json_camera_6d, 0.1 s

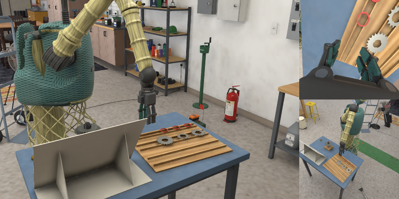R -13 97 1483, -1 94 34, 57 29 -77, 58. Base. Camera 716, 1 -94 -35
{"arm": {"position": [-0.013, 0.097, 1.483], "rotation": [0.822, -0.184, 0.538, 0.569, 0.288, -0.771], "gripper": 0.058}, "base": [0.000, 0.000, 0.000]}

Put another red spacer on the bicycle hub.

{"arm": {"position": [0.036, 0.112, 1.511], "rotation": [0.882, -0.156, 0.445, 0.472, 0.303, -0.828], "gripper": 0.058}, "base": [0.000, 0.000, 0.000]}
